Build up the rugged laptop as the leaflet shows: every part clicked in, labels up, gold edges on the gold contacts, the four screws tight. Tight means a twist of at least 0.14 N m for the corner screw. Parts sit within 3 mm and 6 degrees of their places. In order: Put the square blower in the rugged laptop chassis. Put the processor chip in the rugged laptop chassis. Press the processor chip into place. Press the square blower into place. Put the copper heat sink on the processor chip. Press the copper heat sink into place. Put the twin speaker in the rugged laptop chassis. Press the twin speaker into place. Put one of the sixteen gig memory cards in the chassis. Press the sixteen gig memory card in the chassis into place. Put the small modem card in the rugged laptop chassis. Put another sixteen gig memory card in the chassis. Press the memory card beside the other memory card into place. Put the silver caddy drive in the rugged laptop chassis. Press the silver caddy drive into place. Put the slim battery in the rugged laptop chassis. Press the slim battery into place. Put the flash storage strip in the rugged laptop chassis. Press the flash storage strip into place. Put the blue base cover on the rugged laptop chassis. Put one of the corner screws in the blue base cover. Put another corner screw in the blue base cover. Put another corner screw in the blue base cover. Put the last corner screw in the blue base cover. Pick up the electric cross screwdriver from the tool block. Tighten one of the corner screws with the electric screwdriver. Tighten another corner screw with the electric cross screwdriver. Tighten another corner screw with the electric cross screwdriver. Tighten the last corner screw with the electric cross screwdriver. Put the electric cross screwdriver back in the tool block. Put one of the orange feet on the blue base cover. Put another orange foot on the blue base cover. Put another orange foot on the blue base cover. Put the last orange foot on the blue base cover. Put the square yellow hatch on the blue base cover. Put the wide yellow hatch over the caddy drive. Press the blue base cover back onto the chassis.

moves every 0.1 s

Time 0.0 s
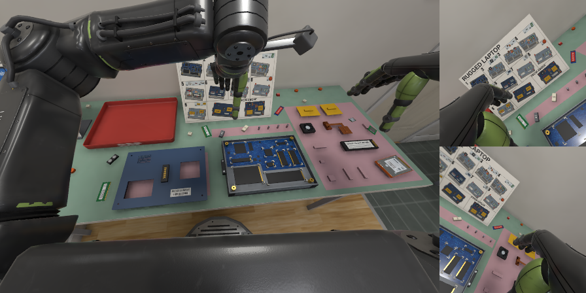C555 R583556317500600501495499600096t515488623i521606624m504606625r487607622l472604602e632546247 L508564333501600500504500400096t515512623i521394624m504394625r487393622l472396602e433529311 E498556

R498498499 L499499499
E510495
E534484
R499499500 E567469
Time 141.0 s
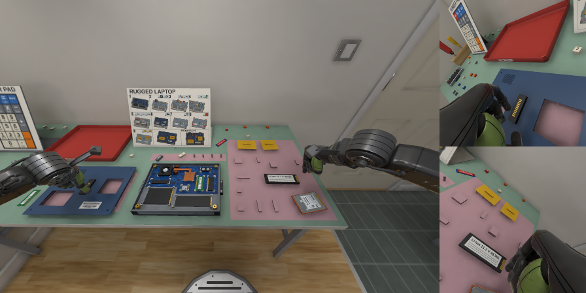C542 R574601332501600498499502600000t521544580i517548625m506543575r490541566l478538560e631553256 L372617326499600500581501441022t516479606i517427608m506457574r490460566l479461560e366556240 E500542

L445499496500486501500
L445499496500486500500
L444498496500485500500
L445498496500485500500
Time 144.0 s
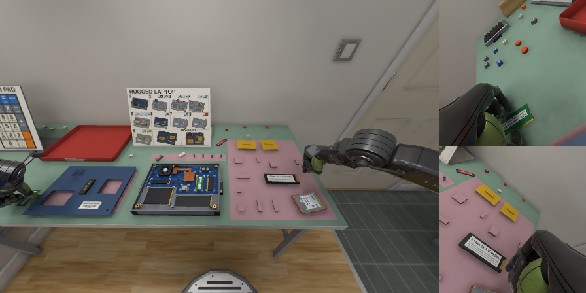C542 R574601332501600498499502600000t521544580i517548625m506543575r490541566l478538560e630553256 L310635323499600500600501500018t517476606i517430607m506457574r490460566l479461560e370569256 E500542

hold
L501501500t500498500i500505500
Lt500498500i500505500
Lt500500501i500500501
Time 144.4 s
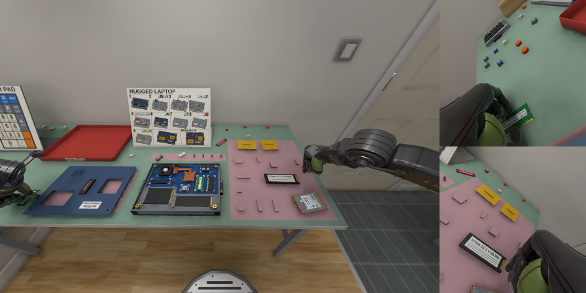C542 R574601332501600498499502600000t521544580i517548625m506543575r490541566l478538560e631553256 L310635322499600500600501500014t517474606i517434607m506457574r490460566l479461560e370569256 E500542

Lt500500499i500502499m500500499r500500499l500500499
Lt500498499i500503499m500500497r500500497l500500497
Ll501500497
Lt501497499i501505499m500500497r500500497
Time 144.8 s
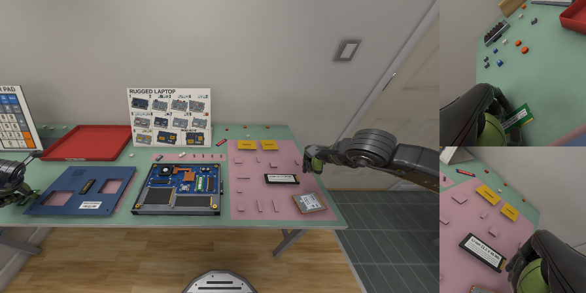C542 R574601332501600498499502600000t521544580i517548625m506543575r490541566l478538560e631553256 L310635322499600500600501500013t517474606i517434607m506456572r490460564l479461557e370569256 E500542

Lt500497499m500500497r500500497l501499497
Lm500500497
Lm500500497r500500497l500500498
L500499500m500500497r500499497l500499498
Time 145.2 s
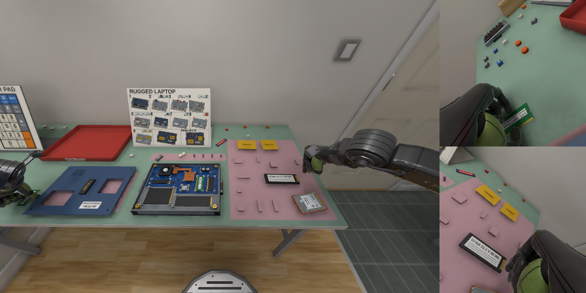C542 R574601332501600498499502600000t521544580i517548625m506543575r490541566l478538560e631553256 L310635322499600500600501500013t517473606i518434607m506456568r490460560l479460554e370569256 E500542

L500500500
L501500500500501500500m500499498
hold
L500499499500501500500m500499498r500499499l500499499
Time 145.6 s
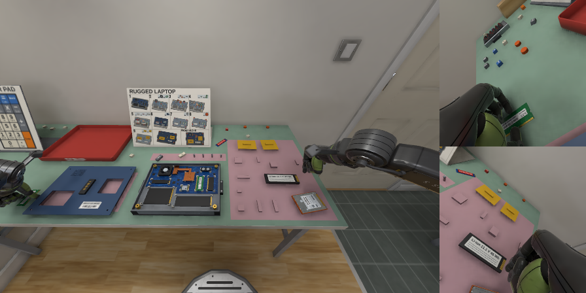C542 R574601332501600498499502600000t521544580i517548625m506543575r490541566l478538560e631553256 L310635322499600500600501500013t517473606i518434608m506456565r490459558l479459553e370569255 E500542

L500497499500502500500
L500493499500503500500
L501485500500506500500
L504477500500511500500
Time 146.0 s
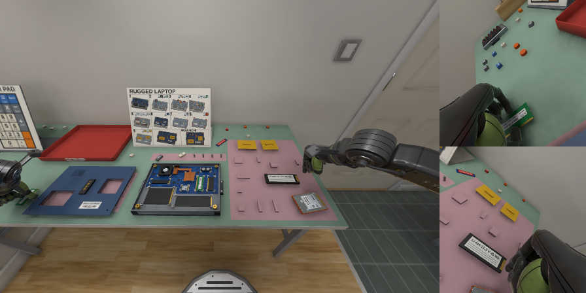C542 R574601332501600498499502600000t521544580i517548625m506543575r490541566l478538560e631553256 L310632322499600500600501494013t517473607i518434608m506455564r490458558l478458552e369567253 E500542

L514470500500518500500
L528469501500523499500
L542479502500525499500
L552492503500526499500
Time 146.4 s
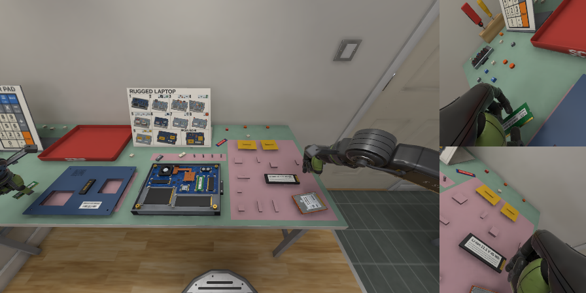C542 R574601332501600498499502600000t521544580i517548625m506543575r490541566l478538560e631553256 L321621323499600500593501464013t517473607i518434608m506455564r490458558l478458552e366558242 E500542

L556499503500526499500
L555500503500525499500
L555500503500525499500
L555500504500526499500
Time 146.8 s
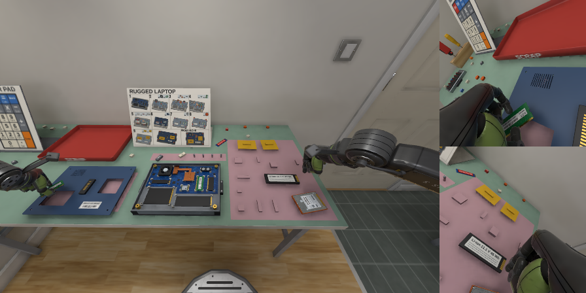C542 R574601332501600498499502600000t521544580i517548625m506543575r490541566l478538560e631553256 L344621325499600500573501432013t517473607i518434608m506455564r490458558l478458552e366551234 E500542

L555500504500526499500
L555499504500525499500
L554499504500525499500
L554499504500525499500
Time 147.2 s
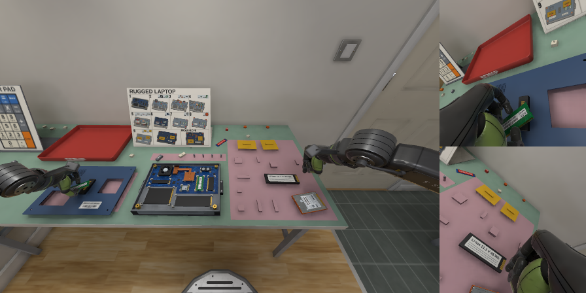C542 R574601332501600498499502600000t521544580i517548625m506543575r490541566l478538560e631553256 L368621327499600501542501409013t517473607i518434608m506455564r490458558l478458552e366549232 E500542

L555499503500525499500
L555499504500525499500
L554500504499525499500
L554500504499526499500
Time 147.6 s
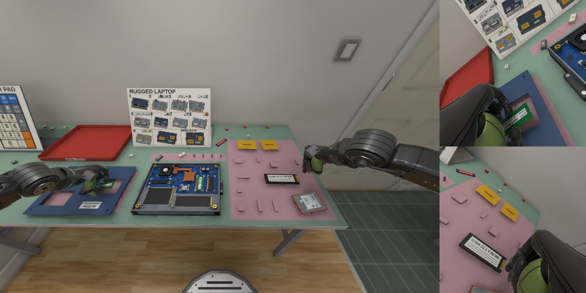C542 R574601332501600498499502600000t521544580i517548625m506543575r490541566l478538560e631553256 L391621329500600500506500400013t517473607i518434608m506455564r490458558l478458552e365552236 E500542

L554499504500525499500
L554499503500525499500
L554499503500525499500
L554499504500525499500e506521527
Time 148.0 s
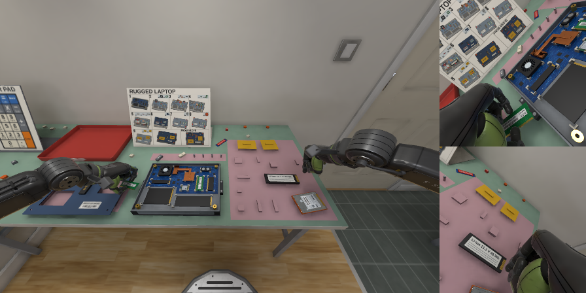C542 R574601332501600498499502600000t521544580i517548625m506543575r490541566l478538560e631553256 L415621330500600500468500405013t517473607i518434608m506455564r490458558l478458552e366561244 E500542

L554499504500525500500e508521530
L554499504500525500500e511521533
L554499503500525499500
L554499503500525499500
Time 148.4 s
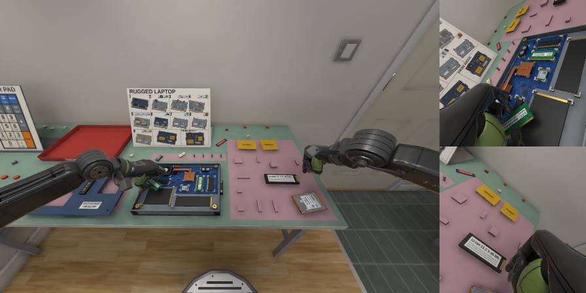C542 R574601332501600498499502600000t521544580i517548625m506543575r490541566l478538560e631553256 L438621332500600500435500424013t517473607i518434608m506455564r490458558l478458552e371570258 E500542

L553499503500525500500
L554499504500525500500
L553499504500525499500
L553499503500525499500
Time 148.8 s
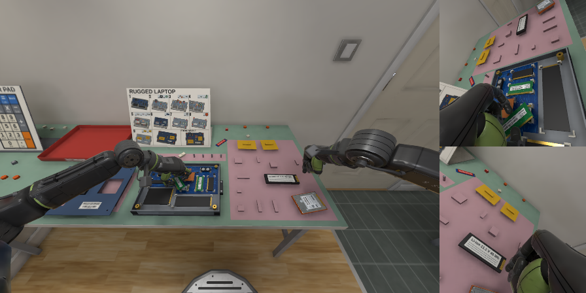C542 R574602332501600498499502600000t521544580i517548625m506543575r490541566l478538560e630553256 L461621334500600500412500453013t517473607i518435608m506455564r490458558l478458552e382579276 E500542

L553498503501525500500
L553500503501525500500
L548505502500524499500e541506533
L540509501500521499500
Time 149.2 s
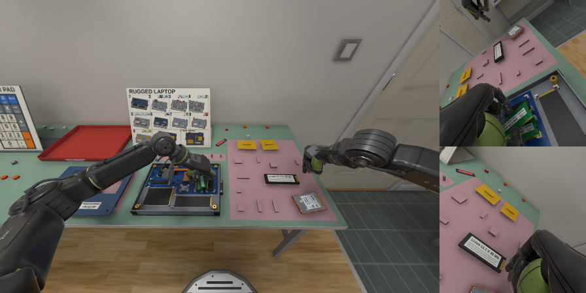C542 R573602332501600498499502600000t521544580i517548625m506543575r490541566l478538560e630553256 L484622336500600500401500489013t517473607i518435608m506455564r490458558l478458552e399583292 E500542

L523506501500513500500
L507502500
L499499499
hold
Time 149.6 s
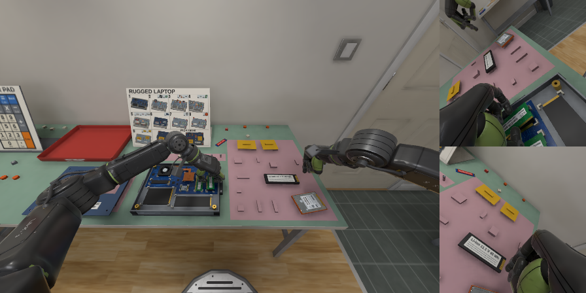C542 R573601332501600498499502600000t521544580i517548625m506543575r490541566l478538560e630553256 L490624336500600500400500501013t517473607i518435608m506455564r490458558l478458552e406584295 E500542

hold
hold
L500500501502503499500
L500502502504505499500
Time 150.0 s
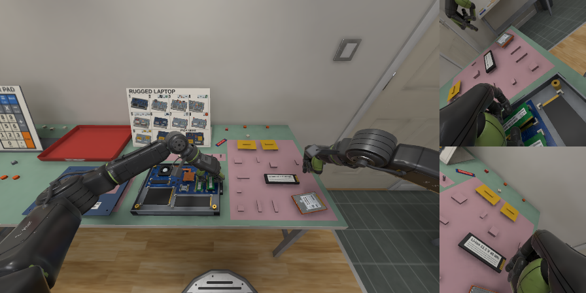C542 R573601332501600498499502600000t521544580i517548625m506543575r490541566l478538560e630553256 L490624336500600501400500502013t517473607i518435608m506455564r490458558l478458552e406584295 E500542

R499499499 L500503502504505500500
L499503501503504500500
hold
hold
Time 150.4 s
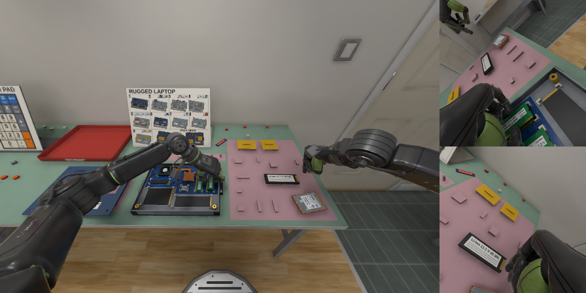C542 R574601332501600498499502600000t521544580i517548625m506543575r490541566l478538560e630553256 L490626337501600505400500508013t517473607i518435608m506455564r490458558l478458552e406585295 E500542

hold
L499500498500501497500
L499502498500501491500
L498504499500501490500
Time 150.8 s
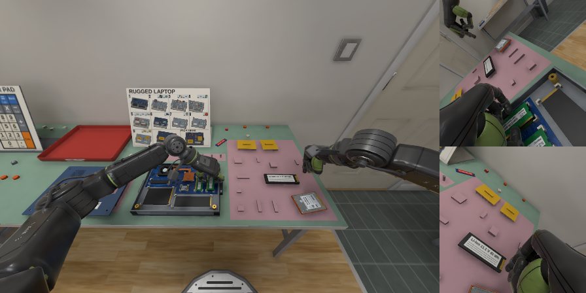C542 R573601332501600498499502600000t521544580i517548625m506543575r490541566l478538560e630553256 L490627337509600505401508509013t517473607i518435608m506455564r490458558l478458552e405587294 E500542

L498505499
L499505499
L500505499
L500505499
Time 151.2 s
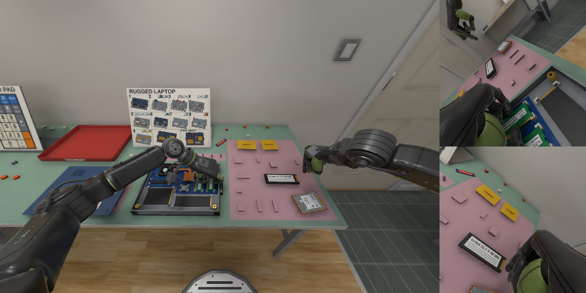C542 R574601332501600498499502600000t521544580i517548625m506543575r490541566l478538560e630553256 L491628337512599505401511509013t518473607i518435608m506455564r490458558l478458552e404589292 E500542

hold
L499505499
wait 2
L500500499t500499499i500502499
L500501499t500500501i500499500
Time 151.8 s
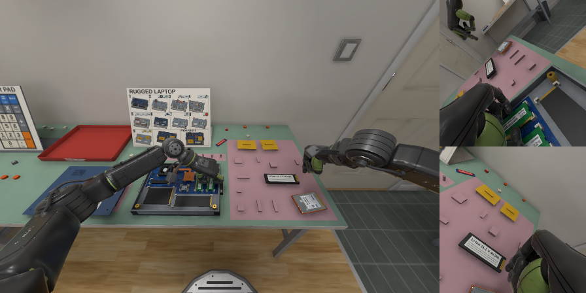C542 R574601332501600498499502600000t521544580i517548625m506543575r490541566l478538560e630553256 L491628337512599505401511509013t518473606i518435608m506455564r490458558l478458552e404589292 E500542

L500501499t500502500i500498500
L499498499t499505500i499495500
L499495499t499508501i499492500m500501503r500500502l500501502
L498490499t499507501i499492500m500501505r500502503l500502503
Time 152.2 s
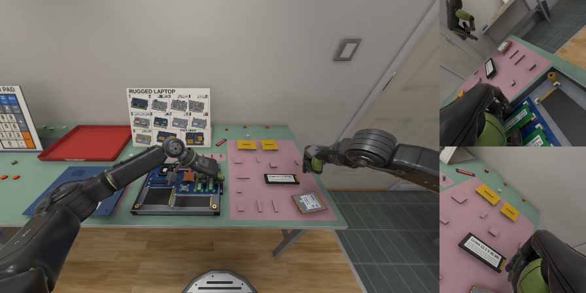C542 R574601332501600498499502600000t521544580i517548625m506543575r490541566l478538560e630553256 L491627337511599505401511509020t517478607i517430607m506455565r490458558l478459552e404588292 E500542

L494484498t499502499i499497500m500500506r500501506l500501502
L491480498t500499499m500500506l501502503
L493485499m500500505r500500504l501502503
Lt500499500
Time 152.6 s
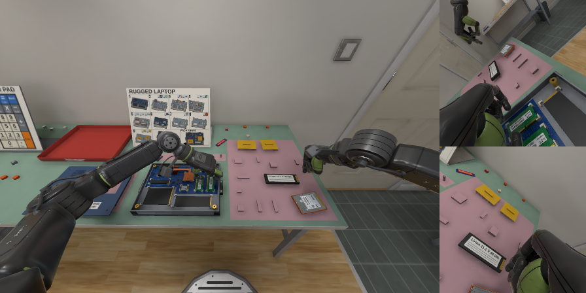C542 R574601332501600498499502600000t521544580i517548625m506543575r490541566l478538560e630553256 L488621337511599505401510509023t517480606i517427607m506456572r490460564l479461556e402586292 E500542

Lr500500502l500500502
hold
Li500500501
Lt512493503i500492504m500500507r500500501l500499501
Lt536476501i501467508m498490532r499500517l500501506
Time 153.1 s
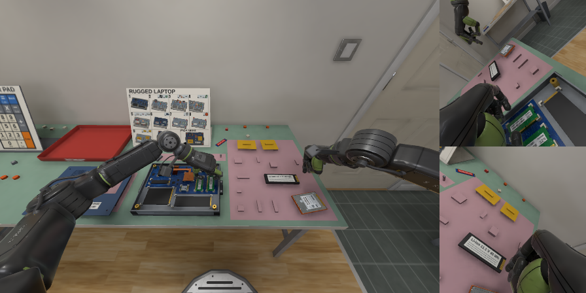C542 R574601332501600498499502600000t521544580i517548625m506543575r490541566l478538560e630553256 L488621337511599505401510509022t519478607i516425609m506456575r490460566l479461558e402586292 E500542

Lt548456490i503448501m497447551r496474548l497492530
Lt537442475i506449490m498403528r493422546l487458544
Lt508441466i509465483m500404493r493402515l478424524
Lt491459474i507485490r496424483l482431499
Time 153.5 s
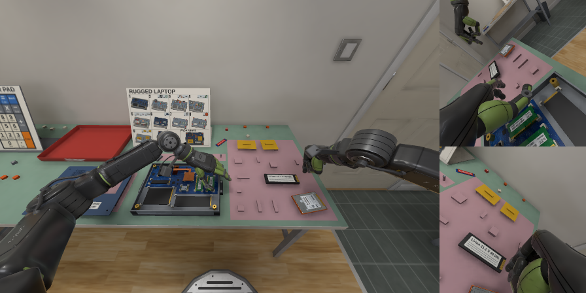C542 R574601332501600498499502600000t521544580i517548625m506543575r490541566l478538560e630553256 L488621337511599505401510509037t571418587i522365605m503366618r484389619l465422605e402586292 E500542

Lt492481487i504494494m501489492r500477488l495462486
Lt497498500i498508508m500507506r500497497l500486490
Lt497515511i491537524m499547520r501520511l502501501
Lt487529514i491571527m500588500r504568509l507539514
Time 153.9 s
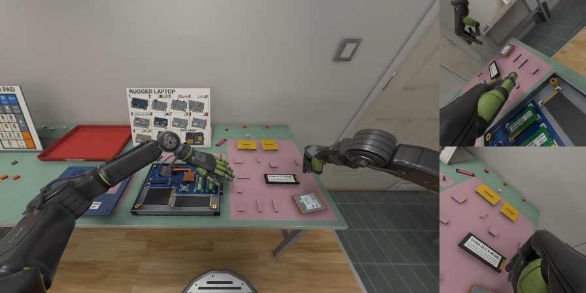C542 R574601332501600498499502600000t521544580i517548625m506543575r490541566l478538560e630553256 L488621337511599505401510509019t560403580i522372611m504367618r483368608l459382590e402586292 E500542

Lt474540508i495576515m502588467r507592476l515574496
Lt467541495i500555500m503554453r506570451l515569467
Lt476529493i501525496m502517469r503528458l504537458
Lt487514494l504508473
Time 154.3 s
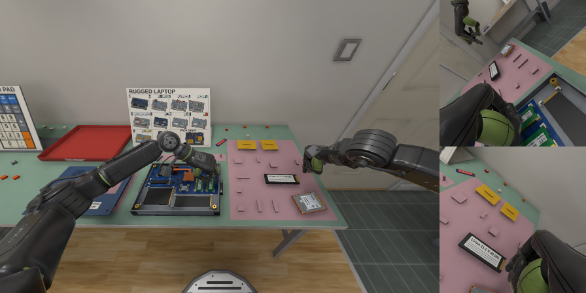C542 R574601332501600498499502600000t521544580i517548625m506543575r490541566l478538560e630553256 L488621337511599505401510509000t530450585i517452625m506456581r490460573l474462569e402586292 E500542

Lt494505497i500499500m500501494r500501494l504500492
L500500499500500501500t497501498m500500495r500499495l502500497
L501504499498500507500t499501498
L501509500495500512500t499500498
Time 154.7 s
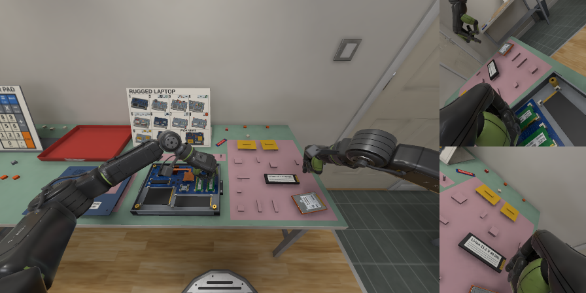C542 R574601332501600498499502600000t521544580i517548625m506543575r490541566l478538560e630553256 L488622337507600504401506509000t523457583i517453624m506457575r490460566l478461560e404585294 E500542

L501512501496500509500t499500498i500498501
L500513500t499499498i500498501
L498515499i499498501
L496517499t499499499
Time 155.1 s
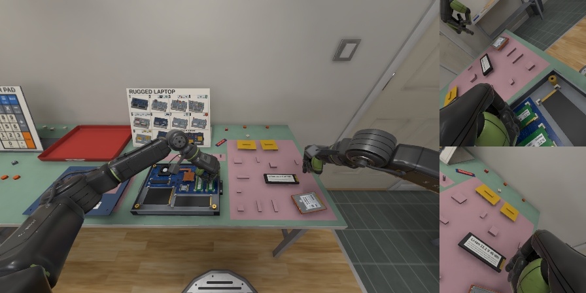C542 R573601332501600498499502600000t521544580i517548625m506543575r490541566l478538560e630553257 L489624338500600500400500509000t522457581i518458622m506456574r490460566l478461559e407585297 E500542

L495518499
L495519499i498491503
Lt499498499
Li498489504
Li498488504
Li497487504
Li497486505
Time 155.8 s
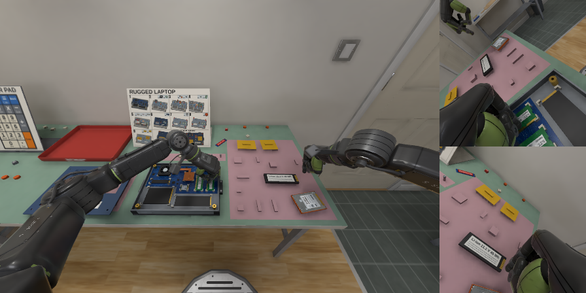C542 R573601332501600498499502600000t521544580i517548625m506543575r490541566l478538560e630553257 L489624338500600501400500509000t521457581i518459622m506456574r490460566l478461559e407585297 E500542

Rt500500508i499509503m500500504 Li497485505
Rt498492529i500528504m499505522 Li497484505
Rt496467542i502541503m499522541 L494519499i497486505
Rt495449533i506546498m500554543 Li497485505
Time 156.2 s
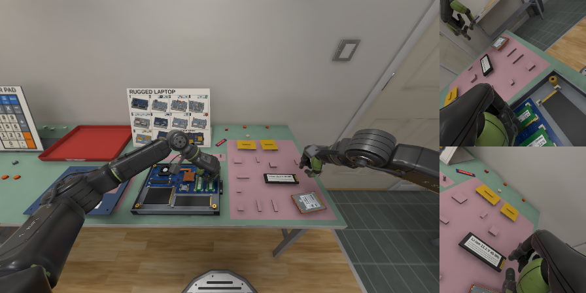C542 R573601332501600498499502600026t518526618i518580629m505555609r490541566l478538560e630553257 L489624338500600501400500509000t521456580i518458622m506456574r490460566l478461559e407585297 E500542

Rt496455514m501552527l501501500 Li497484505
Rt498473500i505518496m501539508 Li497483505
Rt499489498m501517500 Li497482505
Li496481505
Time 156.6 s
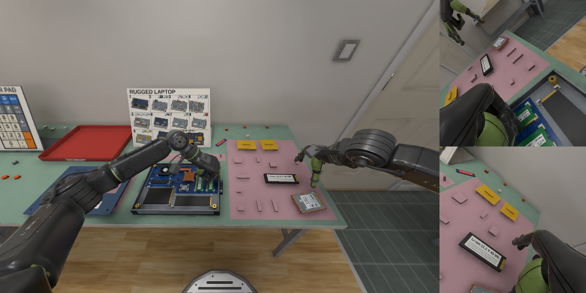C542 R573601332501600498499502600096t515489623i524605625m506605626r490541566l479539560e630553257 L489624338500600500400500509000t521456580i518457623m506456574r490460566l478461559e407585297 E500542

Rt500502501i500498501m500498500 Li496478506
R504509495500498500500t500509501i500490501m500489500 L496511499499495501500i496478505
R510521486500494500500i500490501 L496499499499488501500i496477505
R514527480501492500500t500505501i500496500m500496500 L492487499500481501500
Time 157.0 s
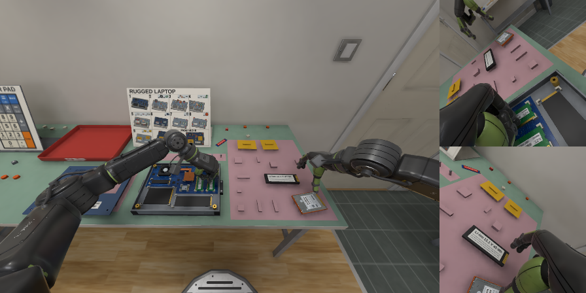C542 R577607328501600498493502600085t515496624i524595626m506596625r490541566l479539560e632554251 L488623337499600499400498497000t521456580i517450625m506456574r490460566l478461559e406584295 E500542

R515527477502492501500i500499500m500498500 L487474498501476500500i497481504
R514526477501493501500m500499500 L474473496502473500500i500499500
R512525480501493500500 L461480495501471500500i502511498
R506517487501495500500t500500499 L454487495500471500500i502514497
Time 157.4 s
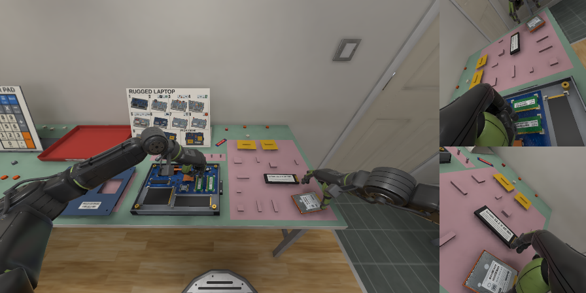C542 R582619319500600500482500598084t515496625i524595626m506595625r490541566l479539560e633554238 L475614336499600500410499457000t521456580i516445626m506457574r490460566l478461559e393580288 E500542

R502507494t500502500 L453488496500471500500i501509498
Rt500501500m500499500 L453488495500470501500
R500499500t500499500i500501500m500500499 L453488495500470501500i500502499
Rt500501500m500499500 L454488495501470500500
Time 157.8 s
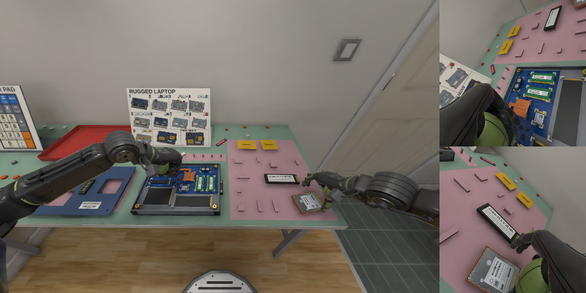C542 R583620319500600500482500598083t515497625i524596626m506594625r490541566l479539560e633554236 L455609334499600500437499423000t521456580i517452624m506457574r490460566l478461559e380575274 E500542

Rt500506501i500498500m500497500r500500498l500500498 L454488495500470500500
Rt500511501i500495500m500495500r500500497 L454488495500471501500i500501500
Rt500498499i500501499m500501500r500499500l500500499 L454488495500471501500i500500501
Rt500496499i500501500r500500502l500500501 L454488495500471501500
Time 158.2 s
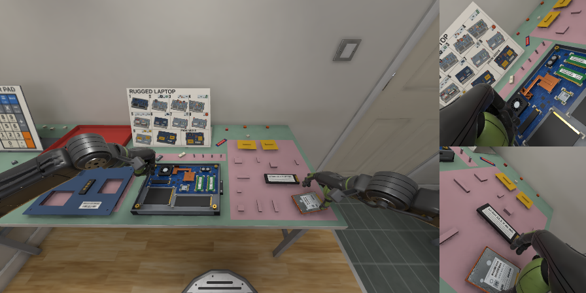C542 R583619319500600500482500598076t515502625i524594625m506592625r490540564l478539558e634554236 L435604332499600500476499403000t521456580i517452624m506457574r490460566l478461559e372568261 E500542

Ri500502500m500504500r500500502 L454489495500471500500
L468492497500479500500
L487496499
hold
